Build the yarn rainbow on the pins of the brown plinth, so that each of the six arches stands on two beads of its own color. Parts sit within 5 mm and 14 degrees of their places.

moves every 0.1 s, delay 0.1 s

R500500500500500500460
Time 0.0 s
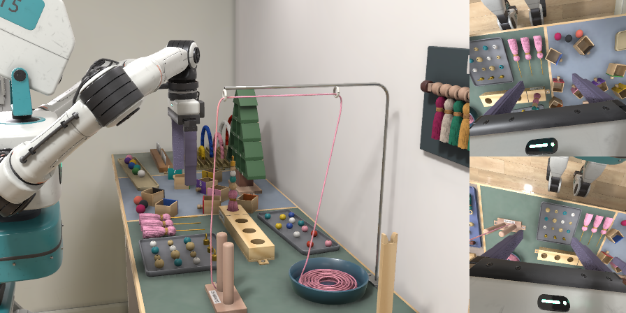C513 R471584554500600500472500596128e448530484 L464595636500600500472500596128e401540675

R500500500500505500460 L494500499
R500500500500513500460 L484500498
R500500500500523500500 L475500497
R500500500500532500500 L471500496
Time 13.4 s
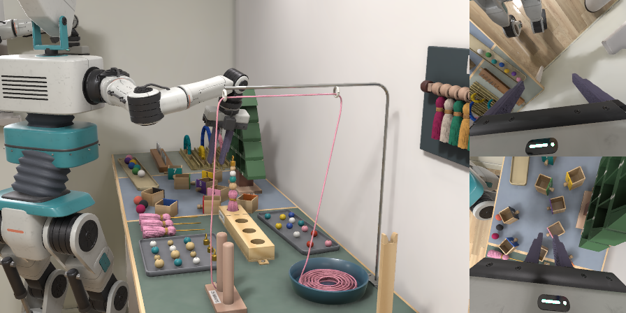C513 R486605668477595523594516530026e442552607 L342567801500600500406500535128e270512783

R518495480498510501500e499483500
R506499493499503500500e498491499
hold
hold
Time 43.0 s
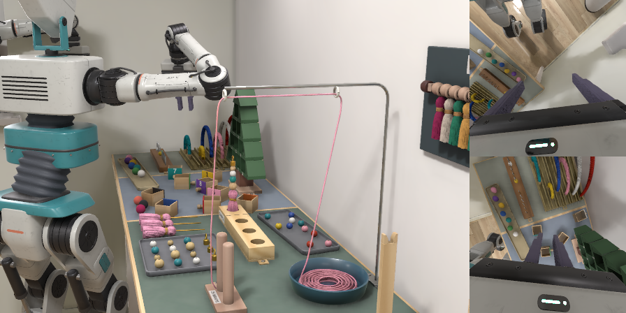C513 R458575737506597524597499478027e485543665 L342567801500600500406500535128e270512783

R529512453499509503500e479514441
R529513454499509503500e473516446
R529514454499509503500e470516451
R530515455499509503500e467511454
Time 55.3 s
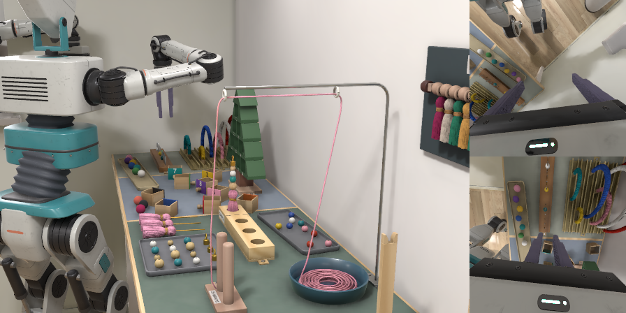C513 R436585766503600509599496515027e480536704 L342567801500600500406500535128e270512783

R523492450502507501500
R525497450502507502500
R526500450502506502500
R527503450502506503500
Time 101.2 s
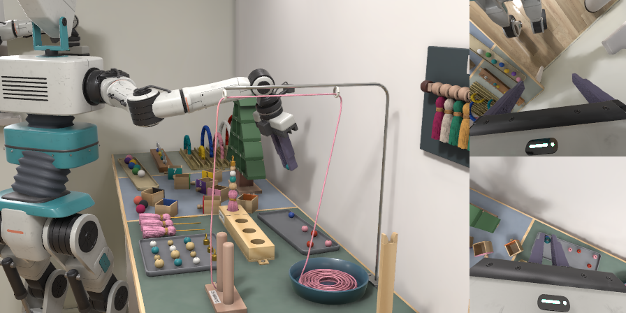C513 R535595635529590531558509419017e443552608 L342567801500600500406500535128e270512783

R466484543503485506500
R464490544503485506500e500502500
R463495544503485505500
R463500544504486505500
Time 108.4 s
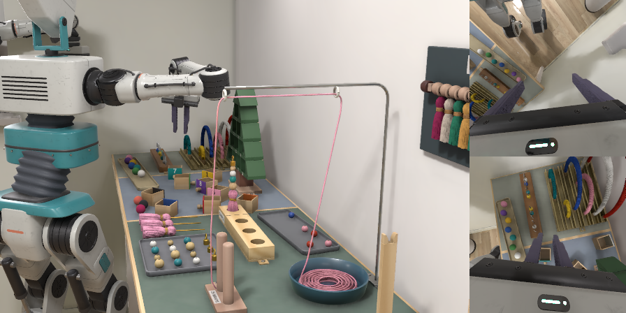C513 R451598756494591541599511490027e484545660 L342567801500600500406500535128e270512783

R528495448496509503500
R529495448496509503500e476530459
R529496448496509503500
R530497448496510503500
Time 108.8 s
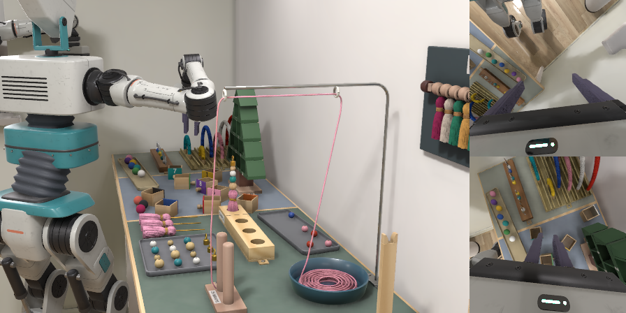C513 R463595733495592538596515476027e475557638 L342567801500600500406500535128e270513783

R531498448495510503500
R530499448496509503500e472508472
R531500448496509502500e470496469
R533501448496510502500e472485472
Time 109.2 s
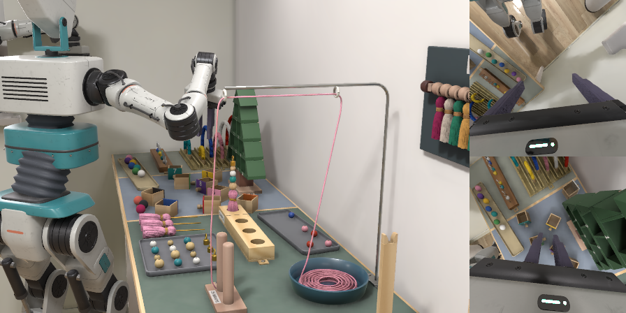C513 R475594711496594534591518462027e462566624 L342567801500600500406500535128e270513783

R534502450496510502500e474479475
R534502451497510502500e477482480
R534503451497510501500e483490487
R534505451497510501500e489498493
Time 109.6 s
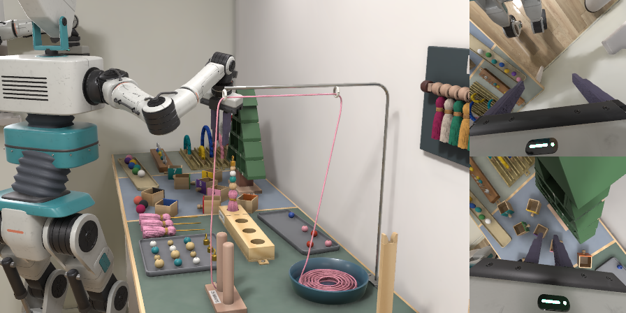C513 R490594689497595531583520448027e450559613 L342567801500600500406500535128e270512783

R535507452497511501500e493499496
R536508453498511500500e495497497
R536510452497511499500e497497498
R536511453497512499500e499497499
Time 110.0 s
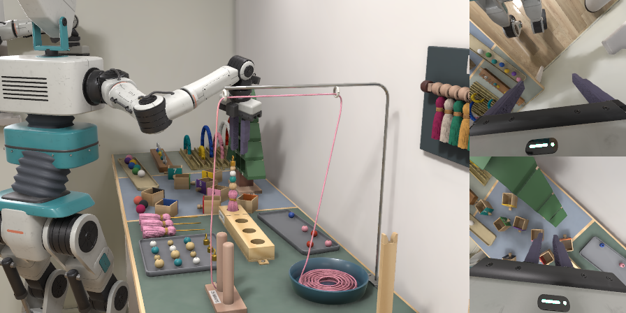C513 R505597668499596528574520435027e446558610 L342567801500600500406500535128e270512783

R536514454498512498500e501497500
R536516454498512497500e502499501
R536518454498513495500e504502502
R536520455498514494500e503504502
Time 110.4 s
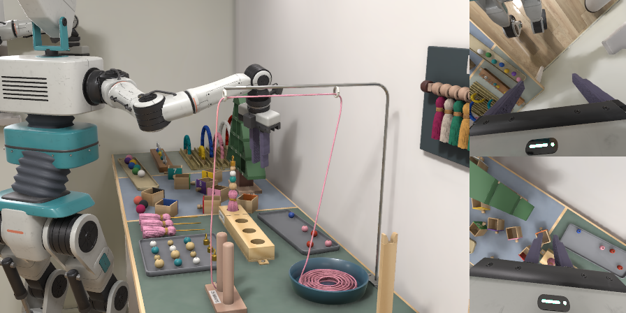C513 R522603644507597525559516421027e447557610 L342567801500600500406500535128e270512783

R535523455497514493500e502506502
R534525455497514492500e501507502
R531528457497514491500e501511502
R529529459497513491500
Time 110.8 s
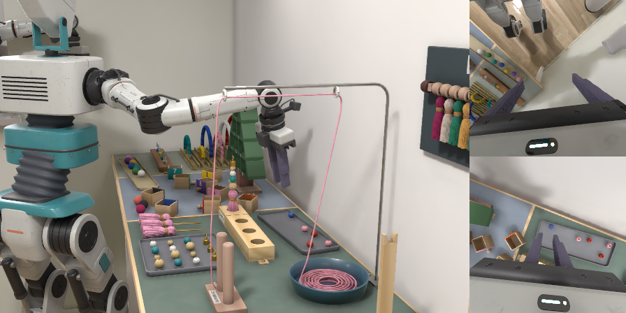C513 R534612627519596521545510411027e447559611 L342567801500600500406500535128e270512783

R526529462497512491500
R522526466497510491500
R516519476498507494500
R510511487499505496500
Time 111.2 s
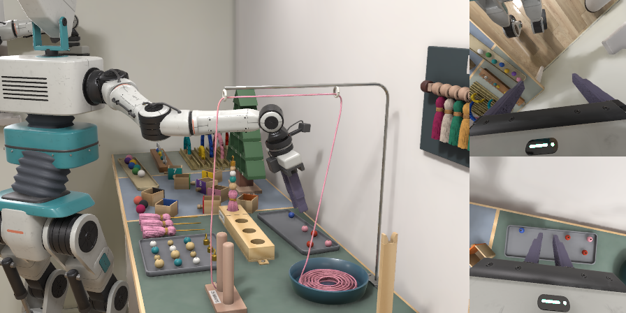C513 R546625608535593512528502404027e449565613 L342567801500600500406500535128e270512783

R506506495
R502503497499501499500
hold
R501500500
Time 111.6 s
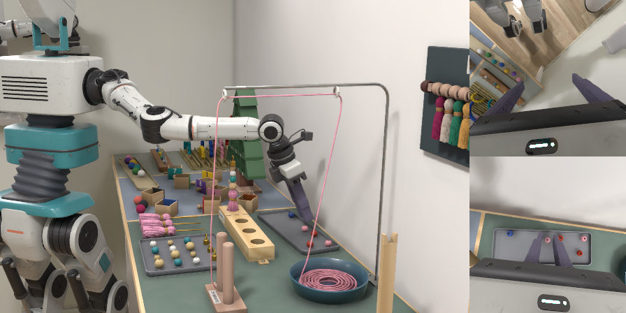C513 R548627606537592510525500403027e449566613 L342567801500600500406500535128e270512783

hold
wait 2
R500511500
R500520500
R500520500
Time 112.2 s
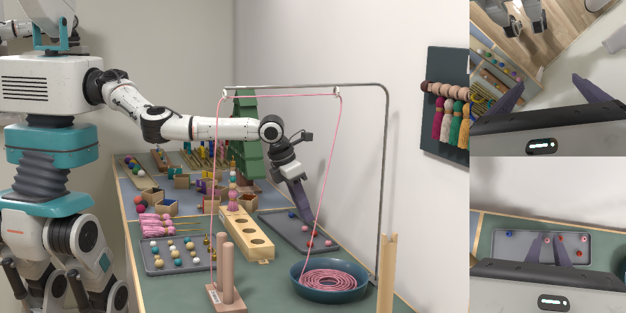C513 R548629606537592510525500403027e449566613 L342567801500600500406500535128e270512783

R500514500e500511504
R500507500e499508503
R500502500e499500500
Re499499500
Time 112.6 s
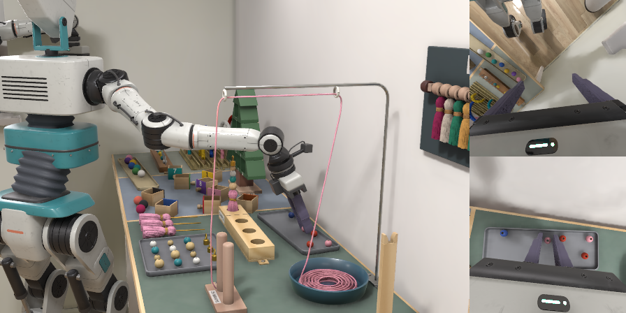C513 R548635606538592510525500403027e449570615 L342567801500600500406500535128e270512783

R500499500500500500485
R500500500
hold
hold
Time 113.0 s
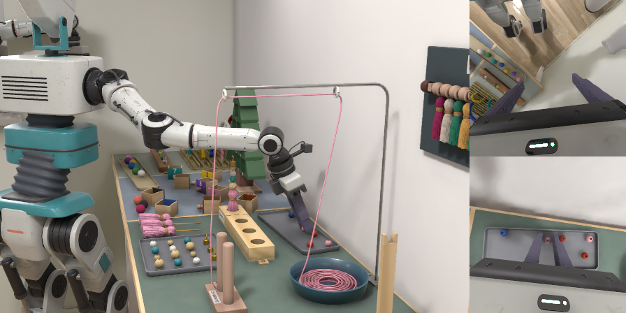C513 R548635606538592510525500403027e449570615 L342567801500600500406500535128e270512783

hold
hold
R500500500500500500494
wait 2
R499487502
R498474506500499501500
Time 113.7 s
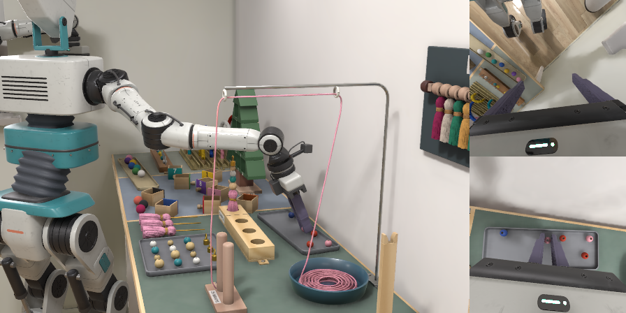C513 R548635606538592510525500403017e449570615 L342567801500600500406500535128e270512783

R493467517500496503500
R488465529500493504500
R482466536500491505500
R478468540500490505500e494489494
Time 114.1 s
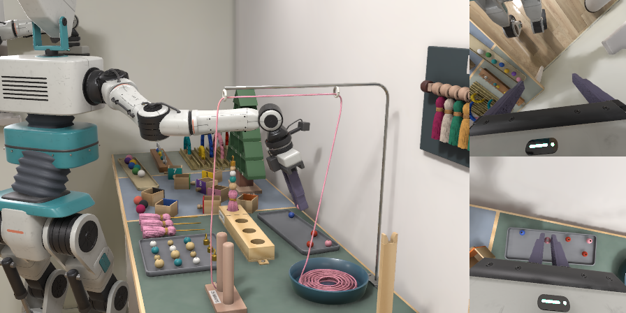C513 R544620615533594512532501405017e447564612 L342567801500600500406500535128e270512783

R475471541501489505500e493492495
R474473542501489504500e495494496
R472476543502488504500e495497497
R469478544502487504500
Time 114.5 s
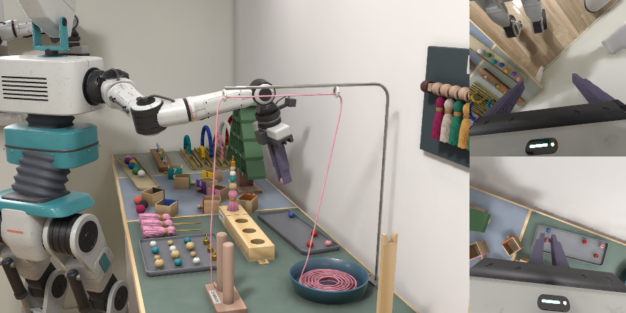C513 R533608633525595516547503412017e444559609 L342567801500600500406500535128e270512783

R468481544503487503500
R467484544503487503500
R466487545503487503500e497504499
R465489545504487502500e500506501
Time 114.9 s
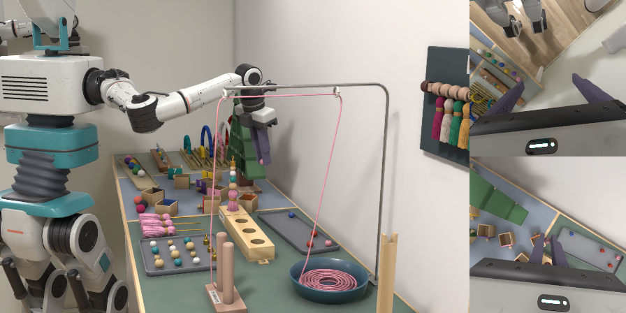C513 R519600652518596523563507422017e442558608 L342567801500600500406500535128e270512783

R465492545504486502500e500506501
R464495546505486502500e502505502
R464498546505486502500e502507502
R464500546505487502500e504507503
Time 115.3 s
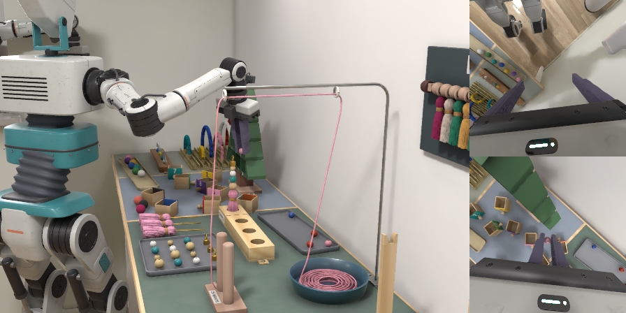C513 R504597672510595531577512437017e441560608 L342567801500600500406500535128e270512783

R464502546505486502500e507508505
R465504546505486502500
R466507546506487502500
R466509546505487502500e513503507
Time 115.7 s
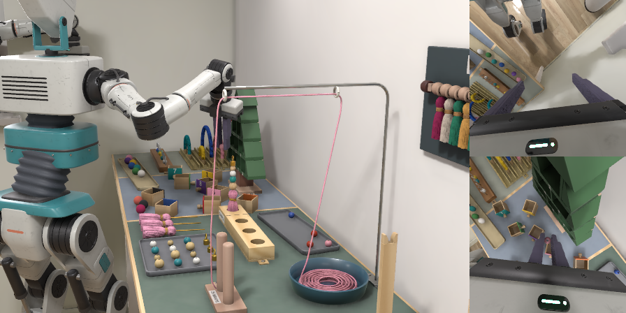C513 R488598692501592538588517455017e444562610 L342567801500600500406500535128e270512783

R467510545505487501500e517505512
R467510545505488501500
R468511546504488501500
R469513546503488501500
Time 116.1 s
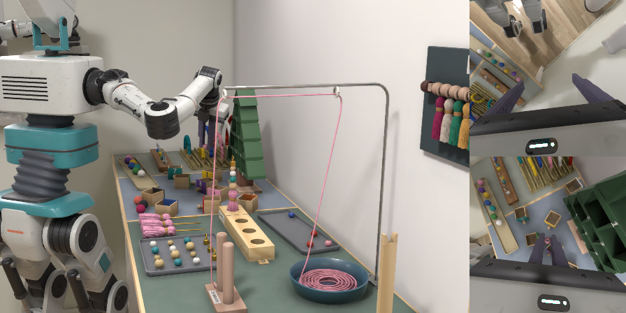C513 R473602712492590543594521474017e452563614 L342567801500600500406500535128e270512783

R471513546503488501500e531494525
R471513546503489500500
R472513546503490499500
R473513546502490498500
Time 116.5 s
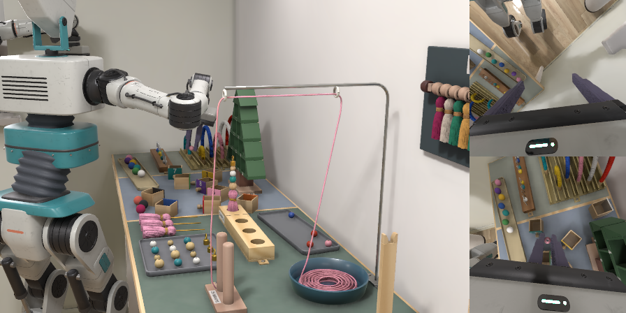C513 R460608732483588544597522492017e466559626 L342567801500600500406500535128e270512783

R473511547501490497500
R474510547501490496500
R474510547501491495500
R474509548501492494500
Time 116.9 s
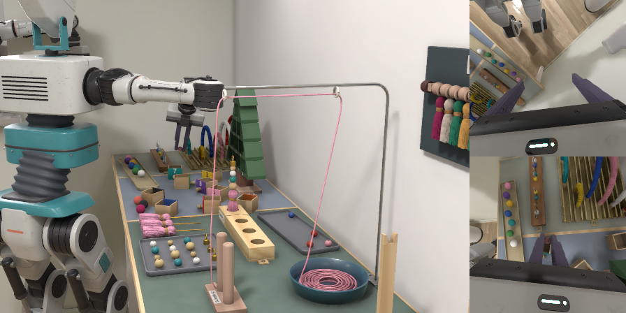C513 R448613752481589542598518507017e481550649 L342567801500600500406500535128e270512783

R474509548500492493500
R474508547500492492500e503483574
R475507545500493492500e495484571
R478507541500494492500e491489561
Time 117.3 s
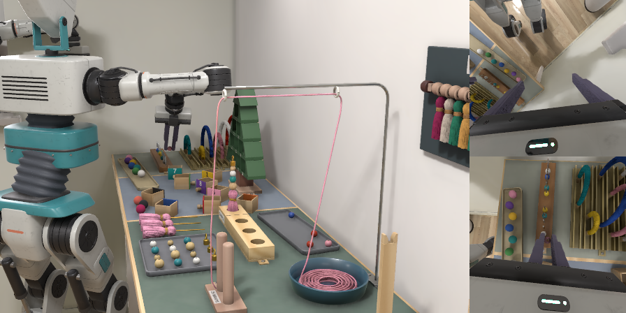C513 R436617772486591538598507519017e486543680 L342567801500600500406500535128e270512783

R483506530500496494500e490495545
R489503519501498497500e492498527
R496501509501499499500e496498511
R500500503
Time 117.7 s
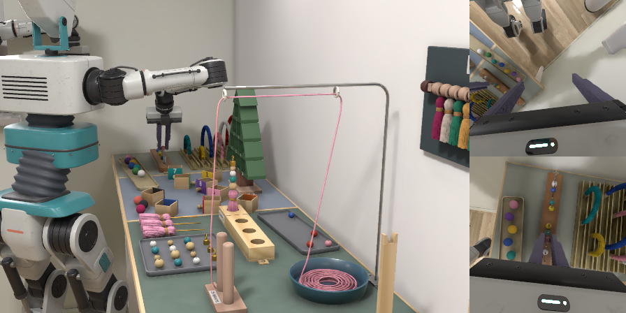C513 R429620784490592537597500525017e482540701 L342567801500600500406500535128e270512783

R500500501
hold
R500501500
R500504500
R500507500
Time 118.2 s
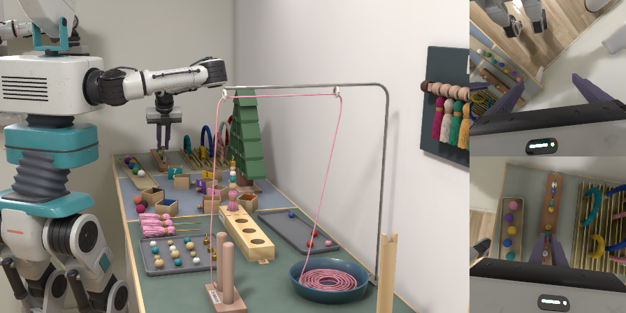C513 R429620784490592538597500525017e482540702 L342567801500600500406500535128e270513783

R500509500
R500511500
R501515500
R500517500
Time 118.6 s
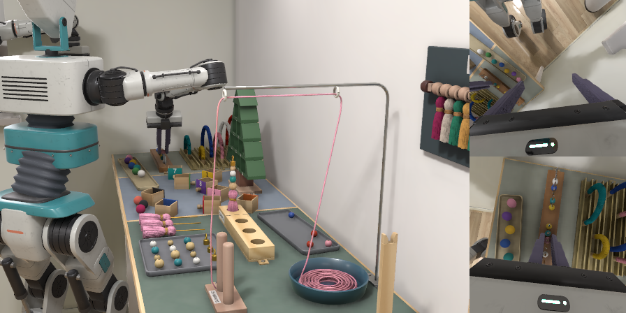C513 R429625784490592538597500525017e481541702 L342567801500600500406500535128e270513783

R500515500
R500512500500500500510
R500506500
hold
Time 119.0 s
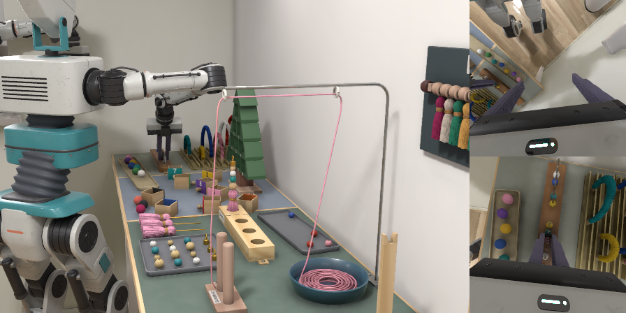C513 R429631784490592538597500525017e481544704 L342567801500600500406500535128e270513783

hold
hold
hold
hold
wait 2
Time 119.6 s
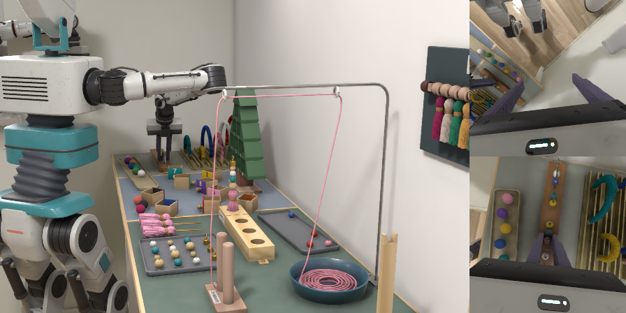C513 R429631784490592538597500525027e481545704 L342567801500600500406500535128e270513783

hold
R500487500
R501473499
R503464495500501500500
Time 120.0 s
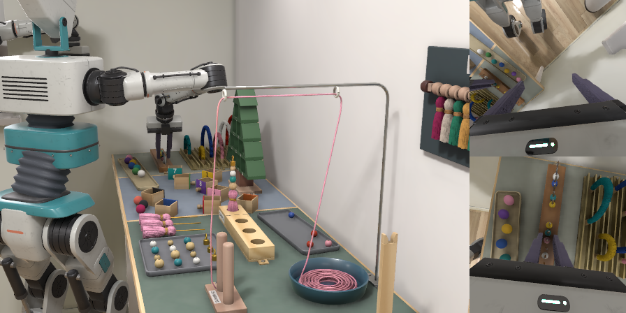C513 R429625784490592538597500525027e482542702 L342567801500600500406500535128e270513783

R506461488499502501500e504483481
R512463476499504503500
R519468465499506504500
R523475458498507504500
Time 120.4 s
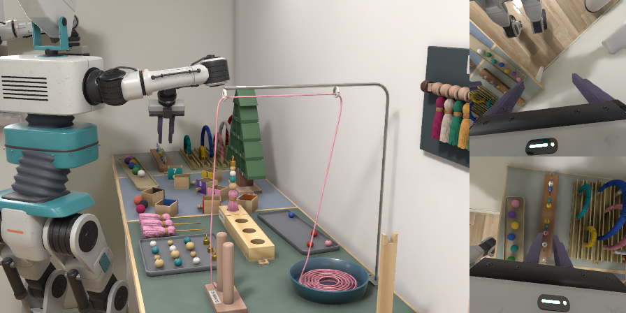C513 R433610776489592538598503520027e484538693 L342567801500600500406500535128e270512783

R524480456498508505500
R525484455498508505500
R526487453498508504500
R526489453497509504500
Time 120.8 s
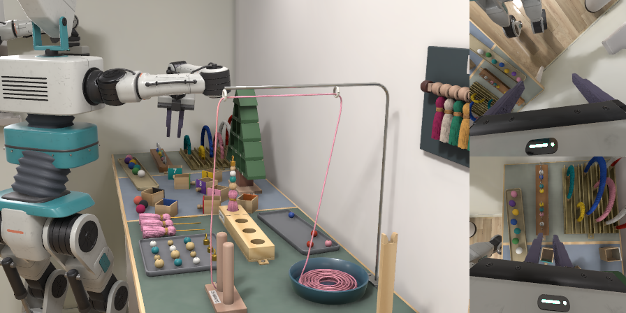C513 R444602757487592538599510508027e485543667 L342567801500600500406500535128e270512783

R527490454497509504500
R528491453497509503500
R528492453498510503500e475530456
R529493453498510503500e472530460
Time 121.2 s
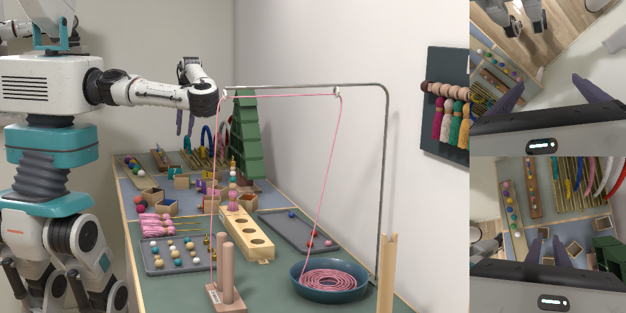C513 R456597736487592537599516494027e478553642 L342567801500600500406500535128e270512783

R530493453497510503500e473525468
R530494453497510503500e473520472
R530495454497510503500
R531496454497510503500e474503474
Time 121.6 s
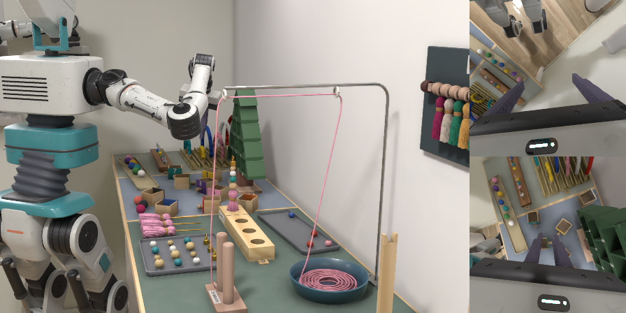C513 R468594716488592537596521479027e465565627 L342567801500600500406500535128e270513783

R532497454497510502500e474488473
R533497454497511502500e474480473
R534497455497511502500e478478479
R535498456497511501500e482481484
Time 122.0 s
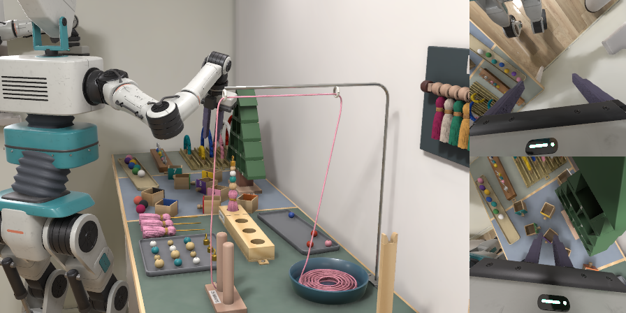C513 R482592696490593536590524464027e453563616 L342567801500600500406500535128e270512783

R535499456497511500500e486489489
R535500456497512500500e491495494
R536501457497512501500e496495497
R536503458497512500500e499496499
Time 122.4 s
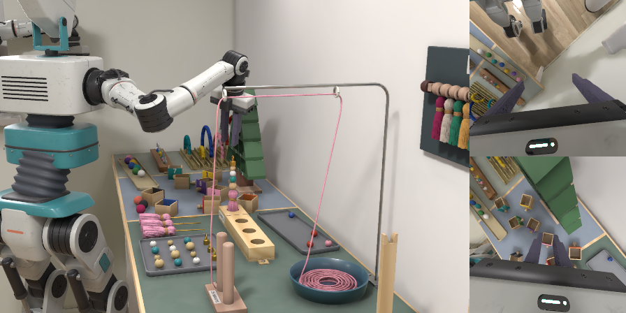C513 R497592677494594534582524448027e447558610 L342567801500600500406500535128e270512783

R537504459497513499500
R538506459497514499500
R538508458497514498500
R538511459497514497500e503500502
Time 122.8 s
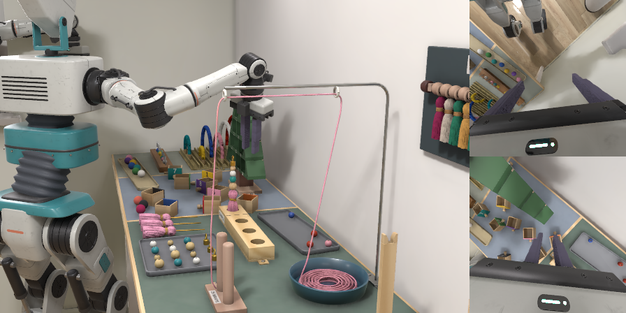C513 R513594658501595532570522432027e447555610 L342567801500600500406500535128e270512783

R537514460498515496500
R537517460498515495500
R536519458497516495500
R534522458497516493500e501505501
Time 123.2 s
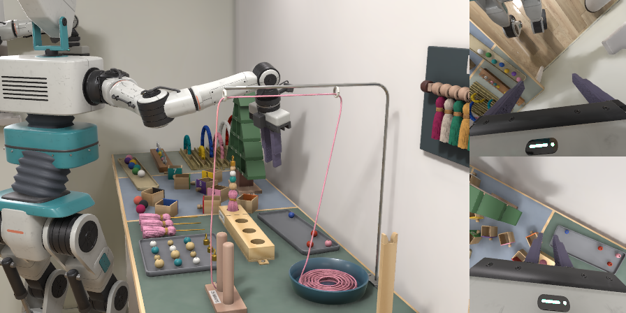C513 R529600640512595528555517418027e448555611 L342567801500600500406500535128e270512783

R531524458498516492500e498510500
R528527458498516491500e495514499
R527528457497516490500e495515499
R525529457497516490500e494517500
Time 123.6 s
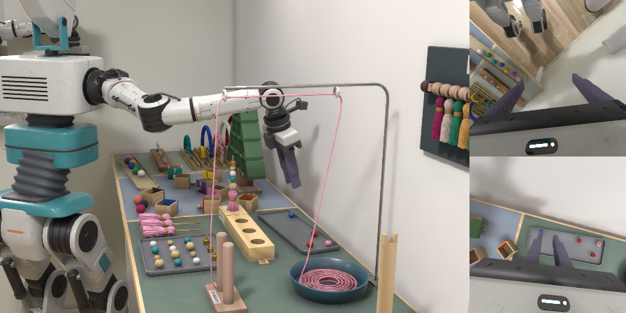C513 R541611621528594520535510407027e449558611 L342567801500600500406500535128e270512783

R522530457497516489500
R519529460497514490500
R516525464497512491500
R512517475498508493500
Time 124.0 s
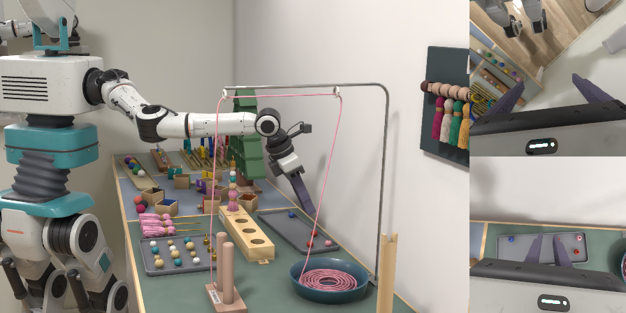C513 R550623603544589509515503401027e447565612 L342567801500600500406500535128e270512783

R507510487499505496500
R504505494499503498500
R502502497
R501501499
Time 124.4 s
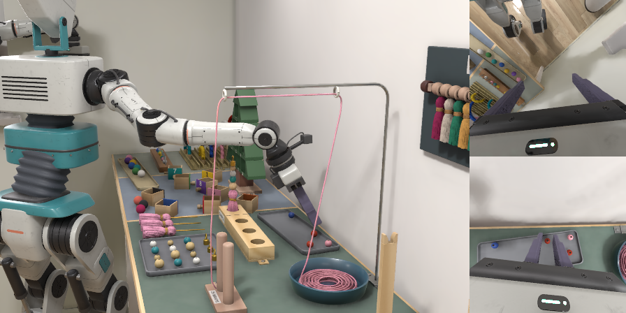C513 R553627597550587504508500400027e446568612 L342567801500600500406500535128e270512783

hold
hold
hold
R500510500
R500520500
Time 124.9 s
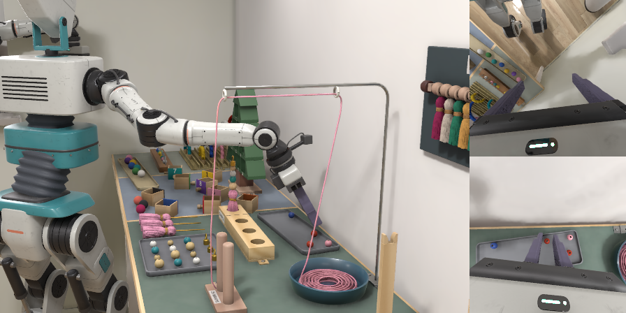C513 R553627597550587504508500400027e447568612 L342567801500600500406500535128e270512783

R501520500
R500514500
hold
R499502499
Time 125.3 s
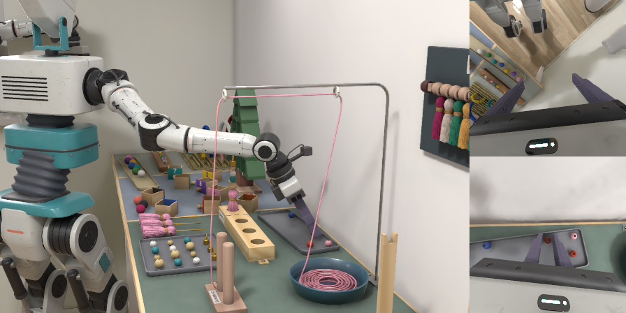C513 R553635597550587504508500400027e447571614 L342567801500600500406500535128e270512783

hold
R500500500500500500485
hold
R500500500
hold
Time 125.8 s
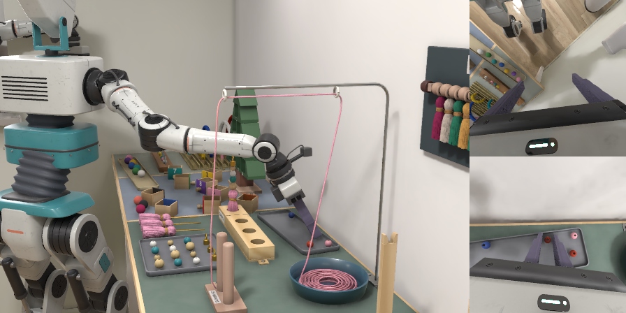C513 R553635597550587504508500400027e447571614 L342567801500600500406500535128e270512783

hold
hold
hold
R500500500500500500493
R500500500500500500504
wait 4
R500486500
R500471502e497490495
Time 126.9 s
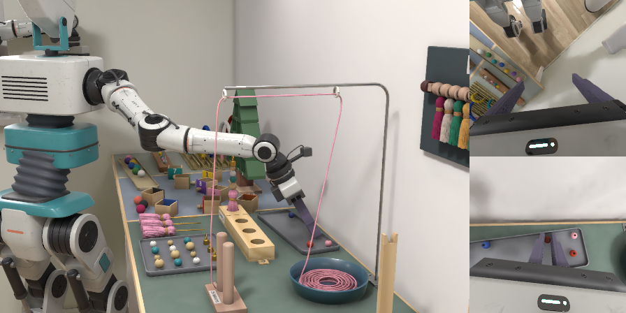C513 R553635597550587504508500400017e447571614 L342567801500600500406500535128e270512783

R498459508501498501500
R495454515502495502500
R490453528504491503500
R484456540506487504500
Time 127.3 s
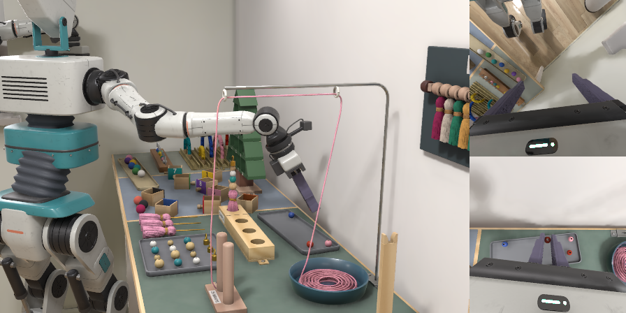C513 R551616601548587508513502401017e446564611 L342567801500600500406500535128e270512783

R478462548507484505500e497489496
R474469552507483506500e497495498
R471476554506483505500e496497497
R468480555505482505500e495501498
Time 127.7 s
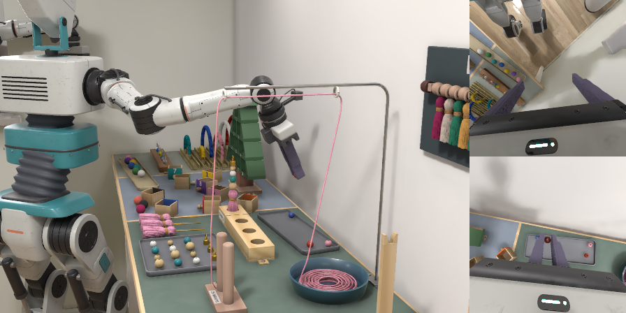C513 R541600623538589526535513407017e444559609 L342567801500600500406500535128e270512783

R465484555505482505500
R464488555505483505500
R463490555505484504500
R462491555504484503500e498506500
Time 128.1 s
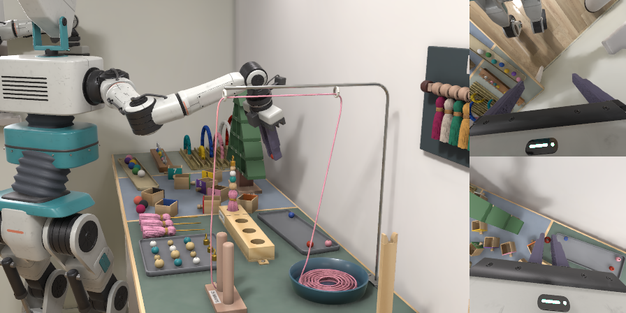C513 R526594646524589539556520420017e441559608 L342567801500600500406500535128e270512783

R461493554503484503500e500507501
R461494553503485503500e502506502
R461495553503486502500e504505503
R460495553502486502500e507504504
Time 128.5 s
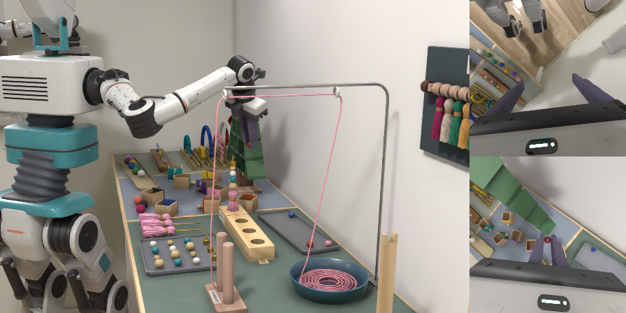C513 R510590670511588546572525435017e441561608 L342567801500600500406500535128e270512783

R460496553502486501500e509503505
R461496553502487501500e512501506
R461496553502488500500e516500509
R461496552502488500500e519497510
